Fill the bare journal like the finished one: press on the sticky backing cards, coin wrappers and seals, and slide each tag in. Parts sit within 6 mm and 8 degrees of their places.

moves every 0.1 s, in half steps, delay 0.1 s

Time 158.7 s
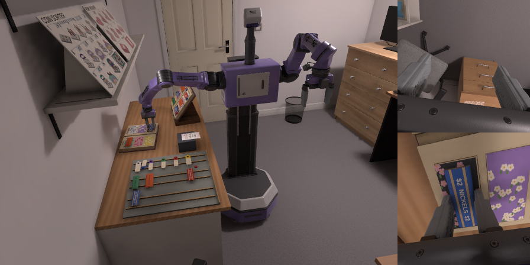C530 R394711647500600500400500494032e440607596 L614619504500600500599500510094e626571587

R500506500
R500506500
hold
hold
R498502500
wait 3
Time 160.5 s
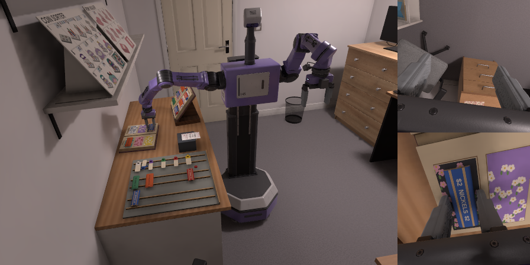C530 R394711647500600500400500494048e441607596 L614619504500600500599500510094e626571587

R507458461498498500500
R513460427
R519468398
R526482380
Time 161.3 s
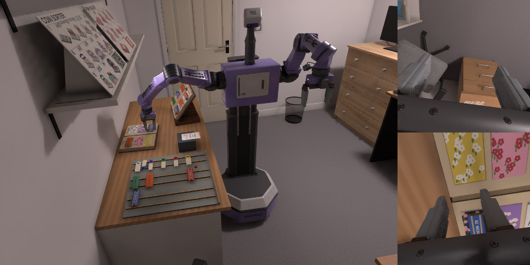C530 R401702615499600500400499493048e458595577 L614619504500600500599500510094e626571587

R542500377
R548500378e569490451
R550500378e571492453
R554498380500498500500e573494457
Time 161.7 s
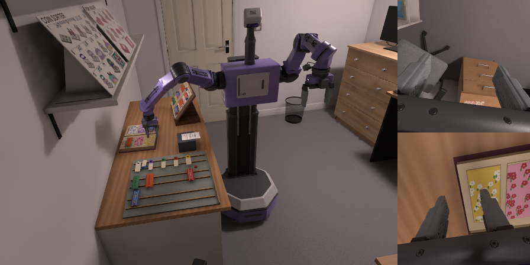C530 R409702592500600500400500492048e470593568 L614619504500600500599500510094e626571587

R558498382e572494465
R562500383e572496469
R564500385498498500500e572498473
R566500387e572500475
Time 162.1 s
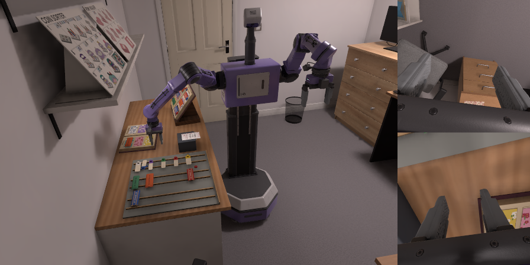C530 R419702571500600501400500491048e484592562 L614619504500600500599500510094e626571587

R571498391e571502479
R575498393500498498500e571504483
R577498394e569506485
R579500396e567508489
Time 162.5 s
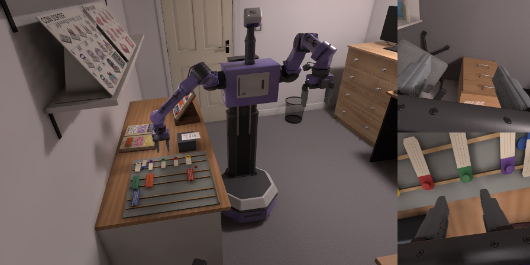C530 R432702550500600500401500490048e498593558 L614619504500600500599500510094e626571587

R583500400498498500500e566508491
R587500402e566512493
R590500404
R588502410500498500500
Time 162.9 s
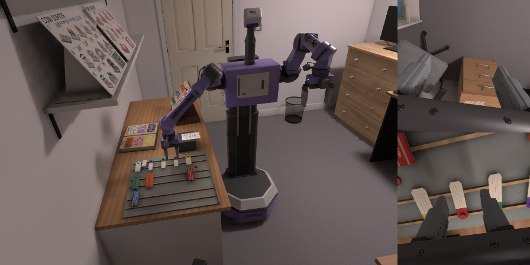C530 R448702532500600500401500489048e510595557 L614619504500600500599500510094e626571587

R584502416
R573502429
R562502444
R547504459
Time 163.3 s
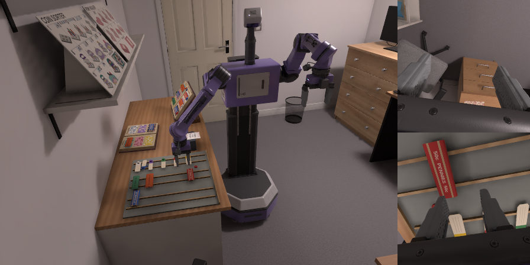C530 R463702517499600500401499488048e518597557 L614619504500600500599500510094e626571587

R534506472
R521504483
hold
hold
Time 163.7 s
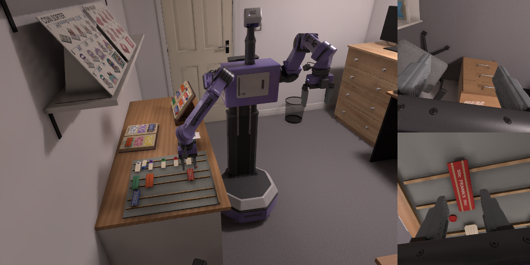C530 R469703512500600500401500488048e520599557 L614619504500600500599500510094e626571587

hold
R498520502500498498495e500516494
R498540504
R498550504500500500500
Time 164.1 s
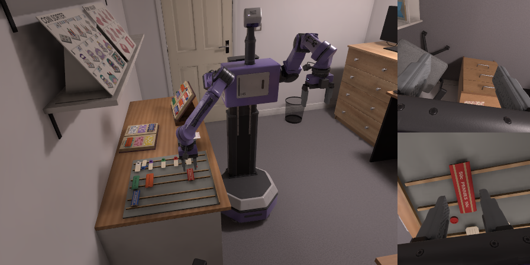C530 R469706512500600500401500487043e519601556 L614619504500600500599500510094e626571587

R498544500
R500532500
R500522500
R500512500
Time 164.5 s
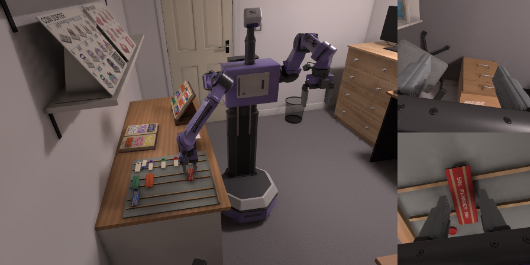C530 R469713512500600500401500488043e518605554 L614619504500600500599500510094e626571587

hold
hold
hold
R500500500500500500487
hold
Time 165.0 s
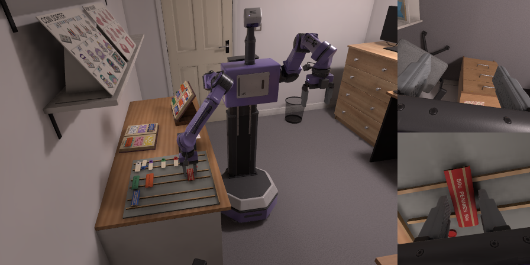C530 R469714512500600500401500488043e518605554 L614619504500600500599500510094e626571587

hold
hold
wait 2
R500486502
R498470504
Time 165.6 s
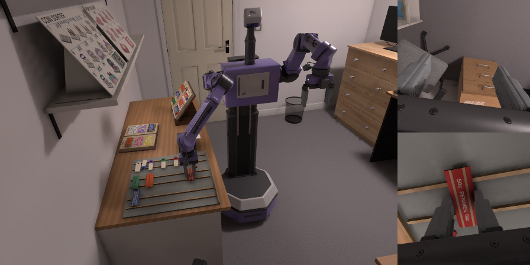C530 R469714512500600500401500488032e518605554 L614619504500600500599500510094e626571587

R489452515
R474446532
R454452557e489458515
R435464579e477462512
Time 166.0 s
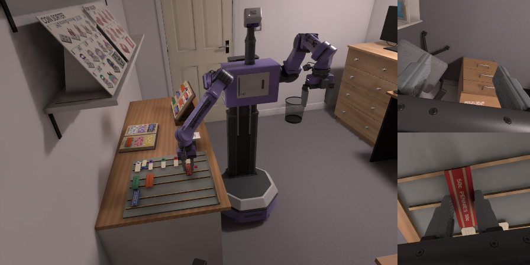C530 R464705517500600500401500488032e518598557 L615619504500600500599500510094e626571587

R426480593e465470508
R423492598500502500500e454476505
R423498598e446482504
R423500598502502500500e440486504
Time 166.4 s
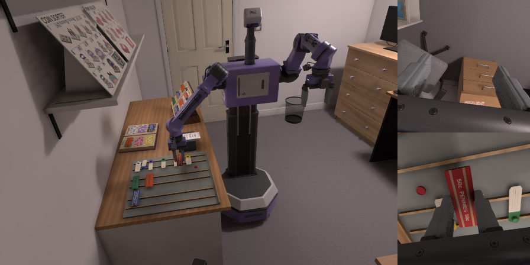C530 R451702535500600499401500488032e510593558 L614619504500600500599500510094e626571587

R421500598502502500500e436490504
R421502598e434494507
R421500598e430496509
R422500596500502500500e429498513
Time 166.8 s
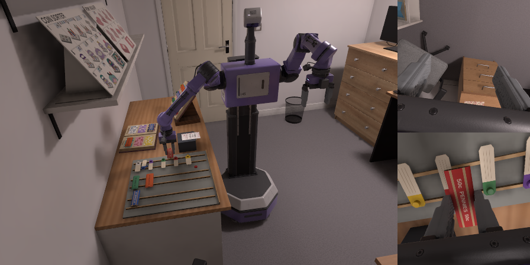C530 R436702552500600500401500489032e498591559 L614619504500600500599500510094e626571587

R423500598e425500515
R423500598e425504517
R423500598
R422500596500502502500
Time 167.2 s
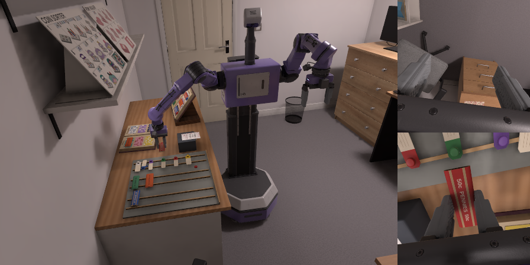C530 R421702570501600499401501490032e483591563 L614619504500600500599500510094e626571587

R422500596
R422500596
R423500598502502500500e422524535
R421500598e426528537
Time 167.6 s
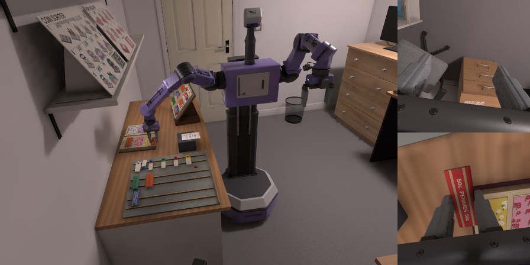C530 R407702588501600499400501491032e468594569 L614619504500600500599500510094e626571587

R421500598e427532541
R421500598500502502500
R423500598
R423500598
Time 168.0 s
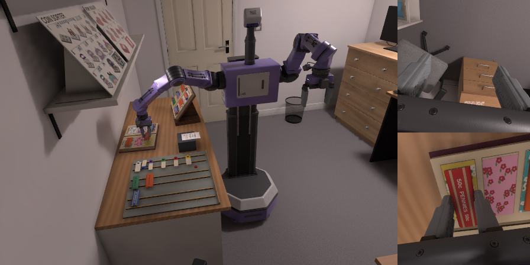C530 R392702606501600500400501492032e455599578 L614619504500600500599500510094e626571587

R423500598
R423500598
R423500598500502500500
R422502596
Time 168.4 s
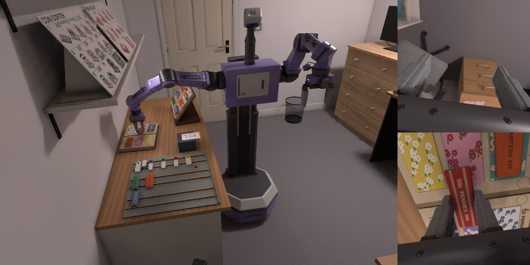C530 R378702624501600500400501493032e443606591 L614619504500600500599500510094e626571587

R426506589500502502500
R431508581500502502500
R443510568
R454512555
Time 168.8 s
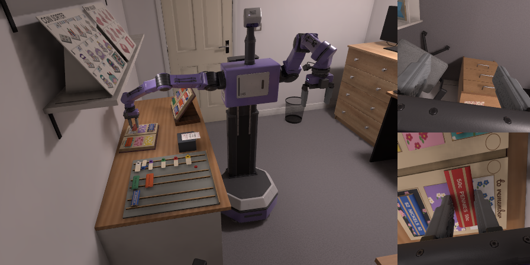C530 R366704639501600500400501494032e435617607 L614619504500600500599500510094e626571587

R469514538
R480514523
R491510511
hold
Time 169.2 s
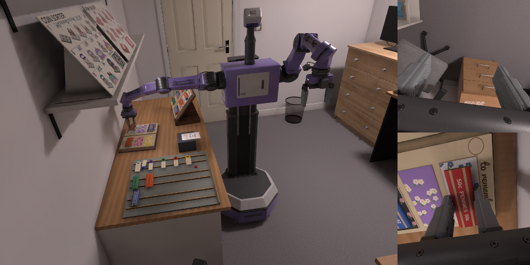C530 R361706645501600500400501494032e434623614 L614619504500600500599500510094e626571587

hold
hold
R500506500
R500514500
R500520502
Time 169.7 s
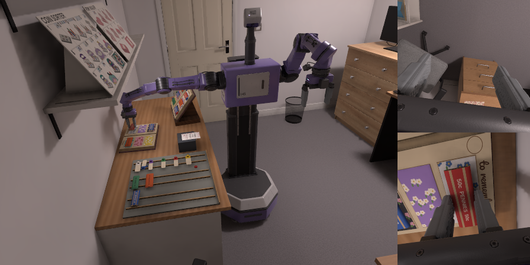C530 R361707645500600500400500494032e434624615 L614619504500600500599500510094e626571587

R500520500
R500518500
R502512500
R502510500
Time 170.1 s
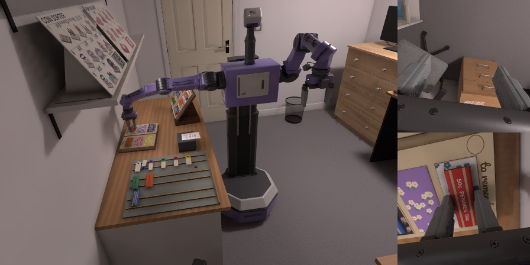C530 R361711645500600500400500494032e433625616 L614619504500600500599500510094e626571587

R500506500
R500506500
hold
hold
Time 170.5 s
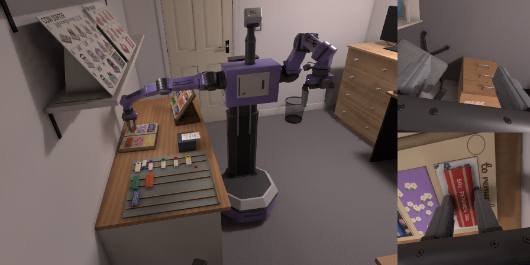C530 R361711645500600500400500494032e433625616 L615619504500600500599500510094e626571587

R498502500
hold
hold
hold
R500500500
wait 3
R500500500500500500506
hold
hold
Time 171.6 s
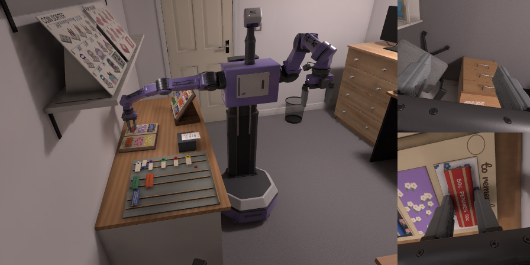C530 R361711645500600500400500494032e433625616 L614619504500600500599500510094e626571587

hold
hold
hold
R500498500
R500488500
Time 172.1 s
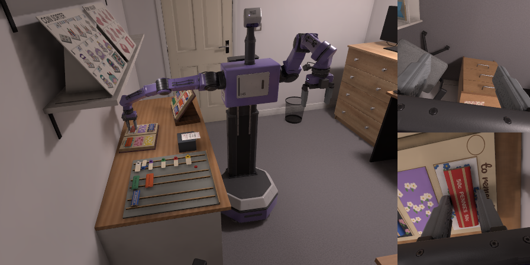C530 R361711645500600500400500494038e433625616 L614619504500600500599500510094e626571587

R502476496500500500509
R509464479
R517458457
R527462426
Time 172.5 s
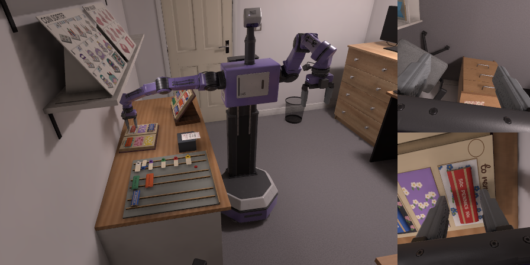C530 R362706642500600500400500494047e434621611 L614619504500600500599500510094e626571587

R535474403500498500500
R539486391
R540494389500498500500
R540498389500498500500
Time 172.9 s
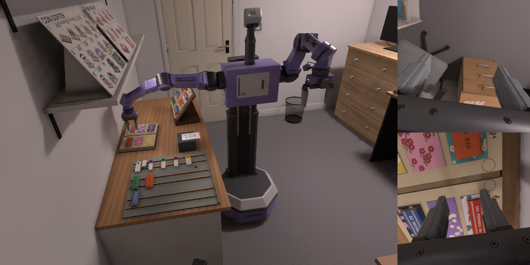C530 R369702623500600500400500493047e439610597 L614619504500600500599500510094e626571587

R540500389
R540500389500496498500
R538500389
R538498389e540486445
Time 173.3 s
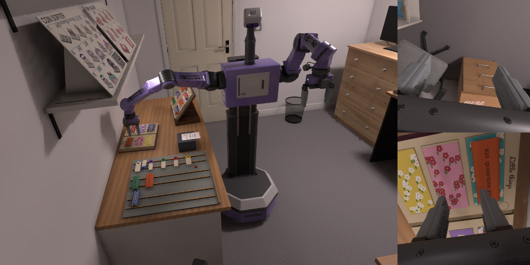C530 R376702603500600500400500491047e446605586 L614619504500600500599500510094e626571587

R538498389500498500500
R540500389
R539500391500498500500
R537502397
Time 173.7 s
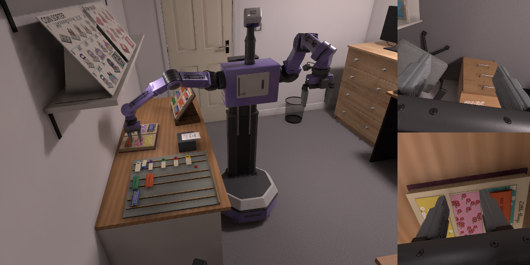C530 R383702582499600500400500490047e454603577 L614619504500600500599500510094e626571587

R534502407500498498500
R529504422
R524504436498498500500e520508477
R517504453498498500500
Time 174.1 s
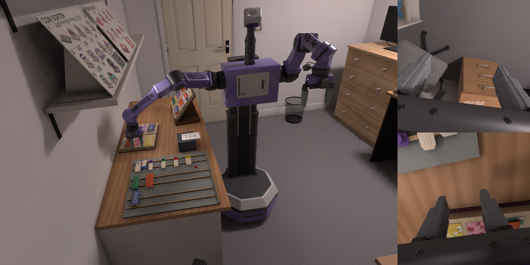C530 R389703567500600500401500489047e459603571 L614619504500600500599500510094e626571587

R510504469
R505502486
R502502496
hold
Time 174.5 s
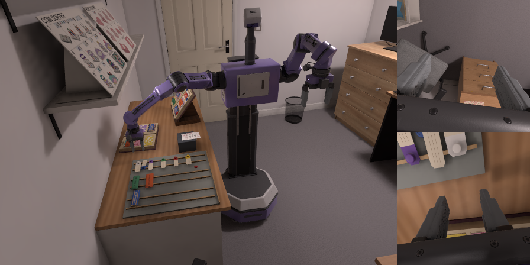C530 R390704563500600500401500489047e461604570 L614619504500600500599500510094e626571587

hold
hold
B504500500
B513500500
B527500500
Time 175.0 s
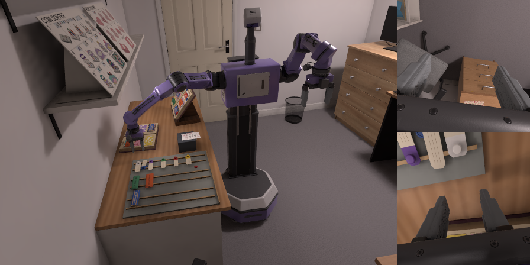C530 R390703561500600499401500489047e461604568 L614619503500600500599500510094e626571584

B540500500
B550500500
B557500500
B562500500
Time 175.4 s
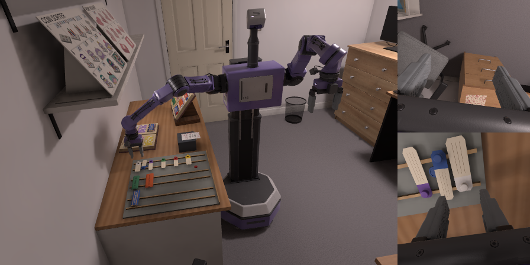C530 R392704541500600500401500489047e463604548 L617619482500600500599500510094e628571565

B564500500
B562500500
B557500500
B549500500
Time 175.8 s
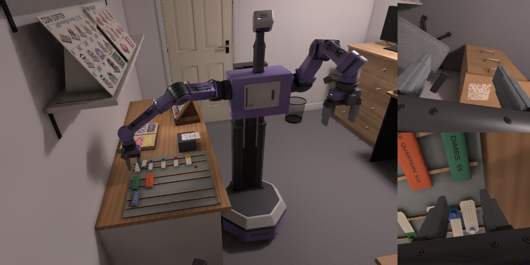C530 R395704514500600500401500489047e466604522 L619620455500600500599500510094e631571538

B539500500
B527500500
B513500499
hold
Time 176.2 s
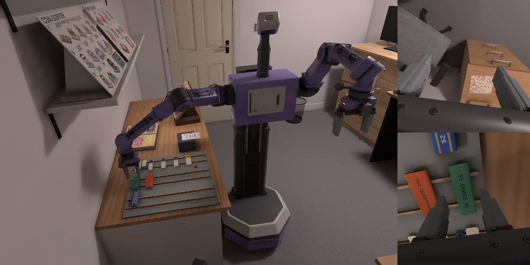C530 R396704502500600500401500489047e467604509 L620620442500600501599500510094e632571526

hold
hold
hold
hold
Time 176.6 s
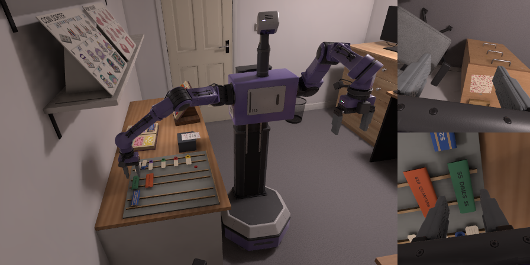C530 R396704503500600500401500489047e467604510 L620619444500600500600500510094e632571526

R502520500500498500495
R502536506
R501546508500498500500
R500542502
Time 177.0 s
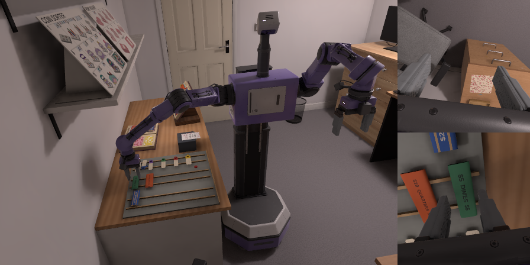C530 R396709504500600500401500488042e465607510 L620619444500600500599500510094e632571526

R500534500
R500522500
R500512500
hold
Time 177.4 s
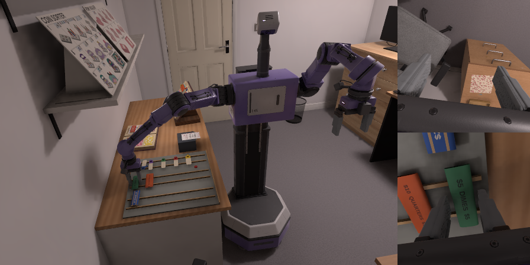C530 R396714504500600500401500488042e464610510 L620619443500600500599500510094e632571526

R500502500
hold
R500500500500500500487
hold
hold
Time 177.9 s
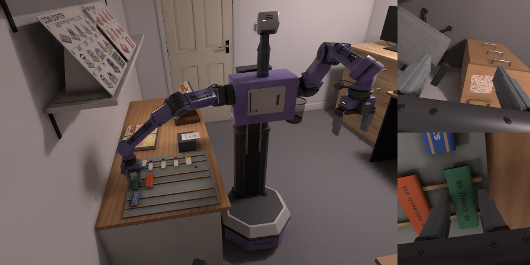C530 R396714503500600500401500488032e464610510 L620619443500600500599500510094e632571526

hold
hold
R500500500500500500497
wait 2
R502486502
R500470504
R501452518
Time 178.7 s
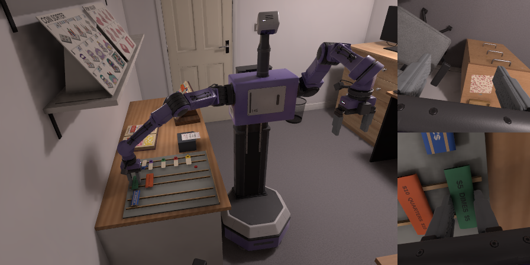C530 R396713504500600500401500488032e464609510 L620619443500600500599500510094e632571526

R501446540
R501450572e505456514
R501464600500502500500e497462520
R500480618e488472525
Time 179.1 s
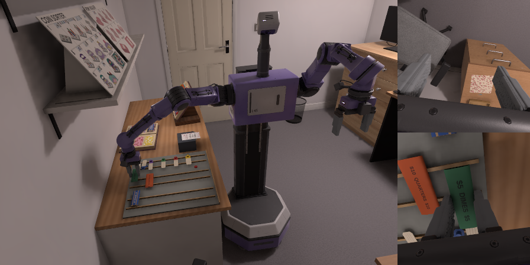C530 R396704512500600500401500488032e465601513 L620619443500600500599500510094e632571526

R501492622
R501498624500502500500
R501500624
R501500624502504500500
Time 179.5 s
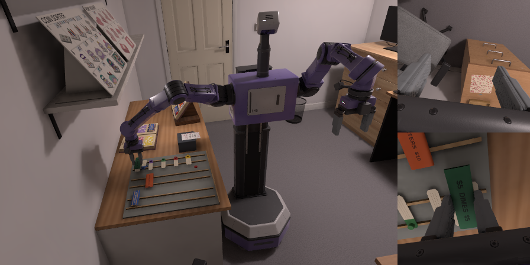C530 R396702535500600499401500489032e461597519 L620619443500600500599500510094e632571526

R503500624
R501500624e469506540
R501500624500502500500e467512542
R501500624
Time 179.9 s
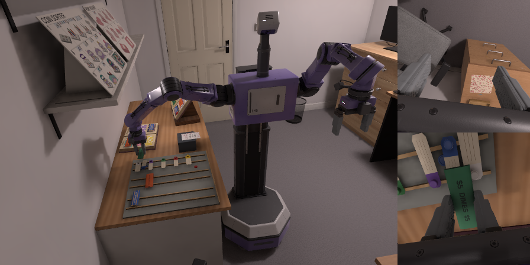C530 R396702557500600500400500490032e455598527 L620619443500600500599500510094e632571526

R501500624500504500500
R501502622
R501504622
R502506616502502500500
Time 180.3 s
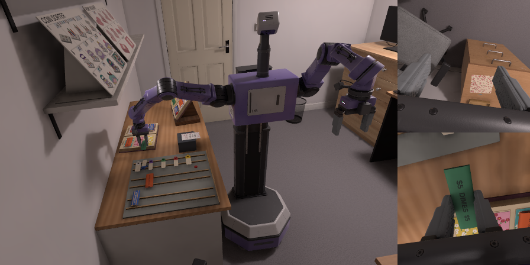C530 R396702580500600499400500492032e448601537 L620619443500600500599500510094e632571526

R502508606
R500510588
R499512570
R500514550
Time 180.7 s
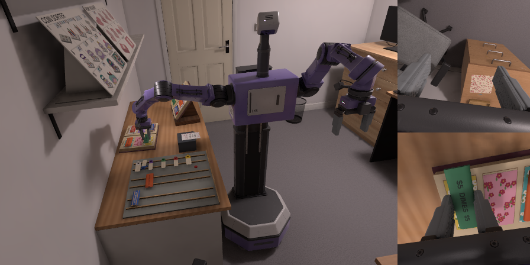C530 R396704599500600500400500493032e443608545 L620619443500600500599500510094e632571526

R500514532
R501510516
hold
hold
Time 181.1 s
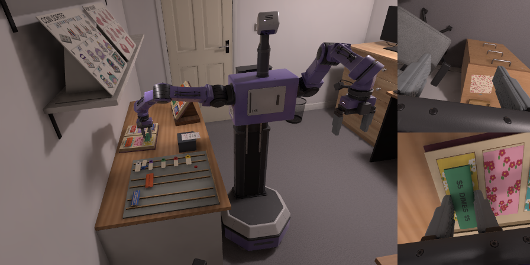C530 R396706604500600500400500493032e442610548 L620619443500600500599500510094e632571526

R500500500500502500500
hold
R500500500
hold
R502508496
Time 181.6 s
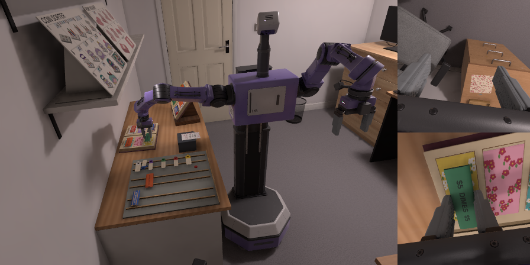C530 R396707604500600500400500494032e442610548 L620619443500600500599500510094e632571526

R501516492
R502522494
R502522498
R500518500
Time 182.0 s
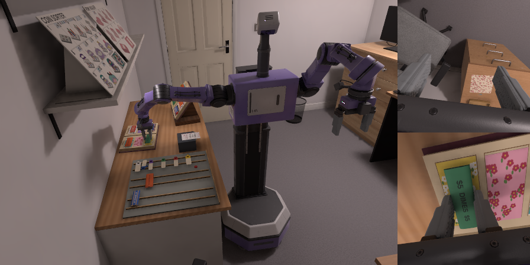C530 R396710604500600500400500494032e442611548 L620619443500600500599500510094e632571526

R500512500
R500508498
R500508500
hold
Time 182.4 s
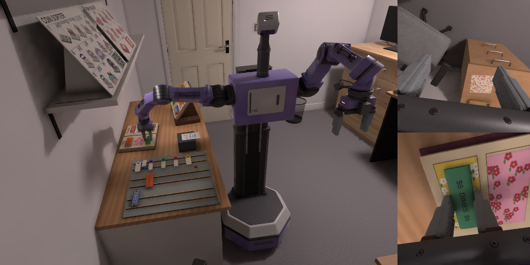C530 R396712604500600500400500494032e442612549 L620619443500600500599500510094e632571526

hold
hold
R498502500
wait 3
R500500500
hold
hold
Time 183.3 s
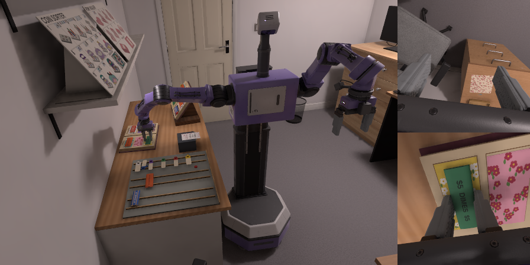C530 R396712604500600500400500494032e442612549 L620619443500600500599500510094e632571526

hold
R500500500500500500506
hold
hold
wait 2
